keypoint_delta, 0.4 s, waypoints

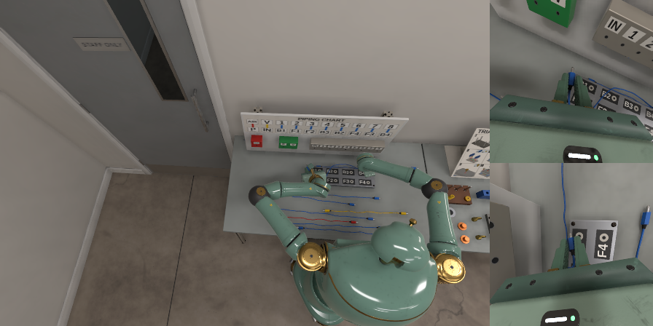R 543 1441 576, 37 91 21, 16 16 -97, 13. L 218 1375 553, -11 68 73, 99 0 14, 13. Base. Camera 1520, -8 91 40, 100 8 0

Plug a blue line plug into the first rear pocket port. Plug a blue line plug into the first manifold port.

R459471508423520476410516501 L484473476532501494557501508 B500500500
